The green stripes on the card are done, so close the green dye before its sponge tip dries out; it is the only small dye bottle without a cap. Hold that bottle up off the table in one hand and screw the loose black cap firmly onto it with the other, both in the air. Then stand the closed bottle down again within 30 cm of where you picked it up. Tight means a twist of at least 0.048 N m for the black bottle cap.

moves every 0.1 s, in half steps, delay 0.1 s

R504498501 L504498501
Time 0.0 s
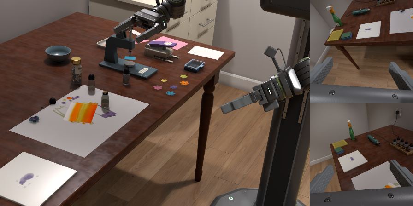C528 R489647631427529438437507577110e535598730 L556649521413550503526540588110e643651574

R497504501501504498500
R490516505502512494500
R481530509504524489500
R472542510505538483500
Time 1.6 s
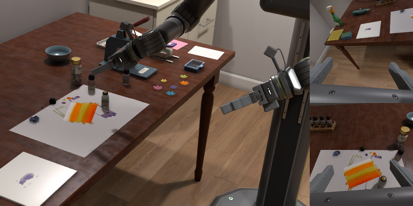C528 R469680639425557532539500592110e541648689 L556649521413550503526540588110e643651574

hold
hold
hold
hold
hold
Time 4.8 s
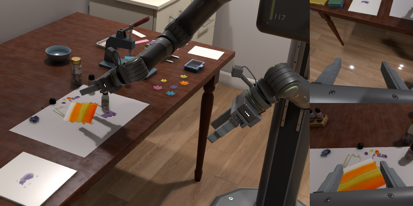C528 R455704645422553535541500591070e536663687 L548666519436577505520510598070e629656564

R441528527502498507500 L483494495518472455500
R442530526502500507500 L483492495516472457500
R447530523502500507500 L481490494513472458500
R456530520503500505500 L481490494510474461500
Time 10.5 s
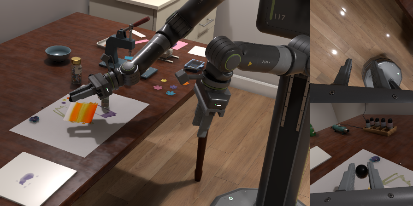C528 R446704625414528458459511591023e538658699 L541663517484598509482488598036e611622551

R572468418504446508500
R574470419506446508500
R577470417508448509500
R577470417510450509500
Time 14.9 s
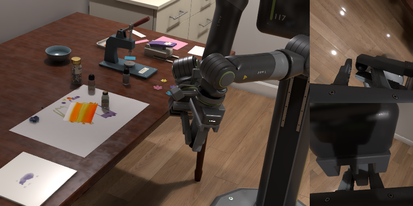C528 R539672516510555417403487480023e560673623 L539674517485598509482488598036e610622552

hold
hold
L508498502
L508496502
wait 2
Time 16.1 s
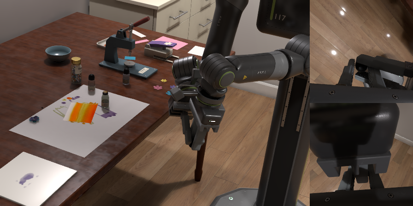C528 R539672516510555417403487480023e560673623 L539674517485598509482488598024e610622552

hold
hold
hold
R501498503500500500537
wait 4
R504498501
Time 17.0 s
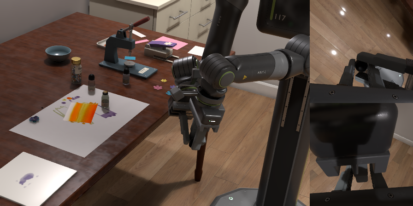C528 R539672516510555417403487480039e560673623 L539674517485598509482488598024e610622552

hold
hold
R501502511
R497506530
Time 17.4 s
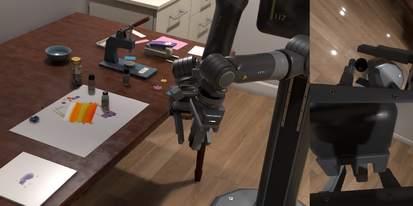C528 R539672516510555417403487480060e560673623 L539674517485598509482488598024e610622552

R488514559497502501500
R475524591493506502500
R470528608489508503500
R466528613487510502500 L507496504
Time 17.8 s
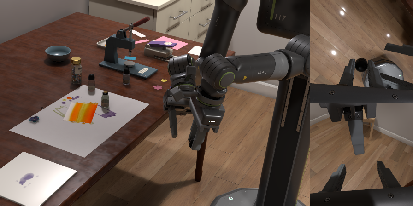C528 R535677531507552415402485483060e559677636 L539674517485598509482488598024e610622552

R462528612489510503500
R461528611491510503500 L506496500
R461528609491512501500 L506494500500498500500
R463528610492514498500 L506492502
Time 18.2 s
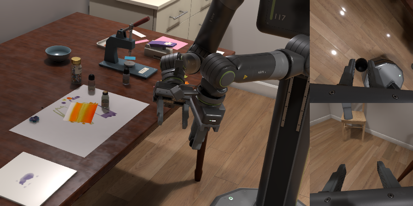C528 R526683556499545411402483492060e556677667 L539674517485598509481488598024e610622552

R462528612493514496500 L506490502500498500500
R462528612494516494500 L506488502500498500500
R462528612494522492500 L508486502500496500500
R461528611494526492500 L508486501500496500500
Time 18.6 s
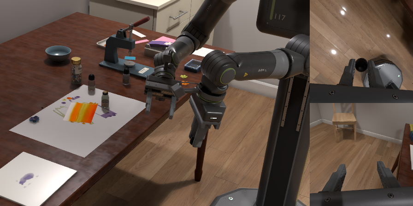C528 R517690581490540409401487505060e552667695 L539672517485598508480488597024e610622551

R461528611492530491500 L508484501500496500500
R458528613493534489500 L508482501500494500500
R456528614493540489500 L508482501502494501500
R456528614493546489500 L506482500503494499500
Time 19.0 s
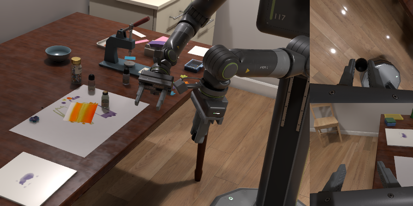C528 R507696606471538412404496529060e554654715 L540669517484598508475488596024e610623552

R455532616494548492500 L506482502501494498500
R454532618495550494500 L506482502500496500500
R453532622495552496500 L506486502500496500500
R454534624498552499500 L506488500
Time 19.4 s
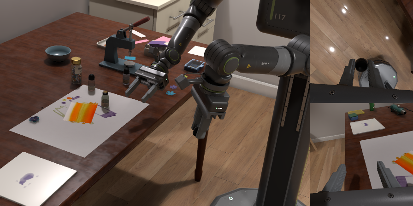C528 R497703632443537426422503562060e561645725 L540665517485598508472488595024e610622551

R455534622502552501500 L506490502500498500500
R454536620506550502500 L504492501
R462540593505538504500 L504494501
R473540546503522503500
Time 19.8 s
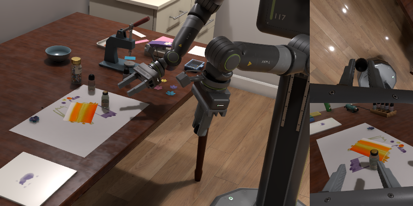C528 R486711659420538453449501586060e565643728 L541664517485599508470488595024e610622551

R484530512500510500500 L504496501
R494514500500504500500
hold
hold
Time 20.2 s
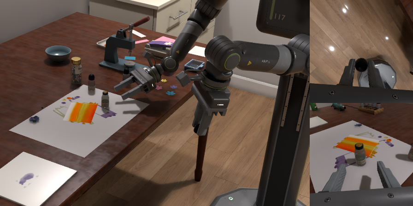C528 R483717662417537459456500590060e566647725 L541663517485599508470488595024e610622551

hold
hold
hold
R503498499 L502500501
hold
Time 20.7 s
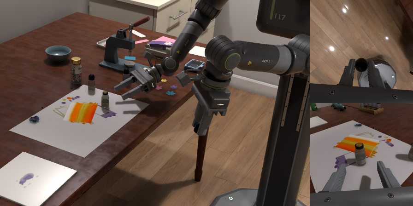C528 R483717662417537459456500590060e566647725 L541663517485599508470488595024e610622551

hold
hold
R488504492500500500486
R471512485
R455518477
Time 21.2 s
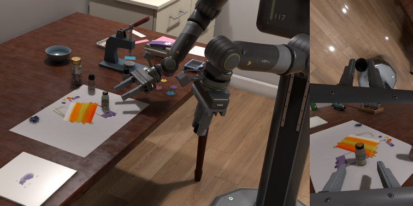C528 R482717662417537459456500590060e565648724 L541663517485599508470488595024e610622551

R447522475
R455518477
R467512483
R482506490 L506498502
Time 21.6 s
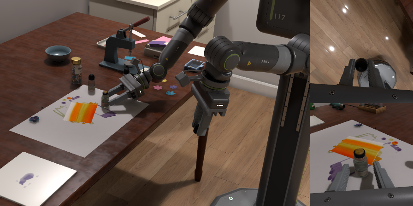C528 R471722656417537459456500590046e558653717 L540664517485599508470488595024e610622551

R491502495
hold
R500498500
hold
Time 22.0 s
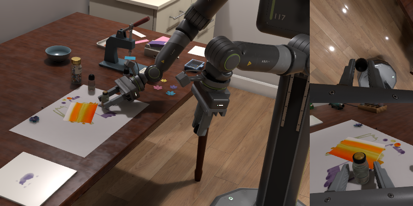C528 R468723655417537459456500590046e556655714 L540664517485599508470488595024e610622551

hold
R502498501500500500497 L504498501500498500506
R504498501500500500497
hold
hold
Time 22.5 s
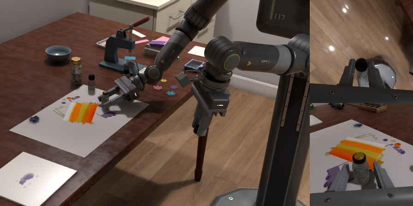C528 R468723655417538459456500590046e555655714 L540664517485599508470488594024e610622551

R502498501500500500497
R502498501500500500497
R502498501499500502497
R502496501499500502497
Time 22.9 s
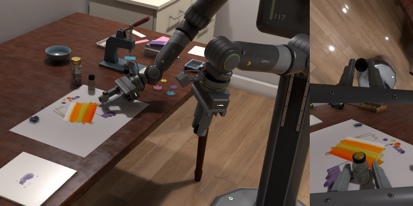C528 R468723655417538459456500590040e555655714 L540664517485599508470488594024e610622551

R502498501500500500497
R502498501500500500497
R502498501500500500497
R502498501500500500497
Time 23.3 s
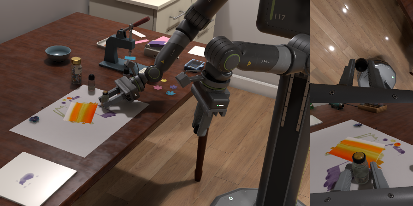C528 R468723655417537459456500590034e556655714 L540664517485599508470488594024e610622551

R502496501500500500497
R502496501500500500497
R502498501500500500497
R502498501500500500497
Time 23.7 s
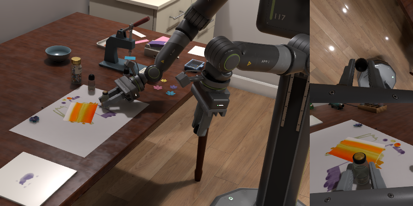C528 R468723655417537459456500590028e555655714 L540664517485599508470488594024e610622551

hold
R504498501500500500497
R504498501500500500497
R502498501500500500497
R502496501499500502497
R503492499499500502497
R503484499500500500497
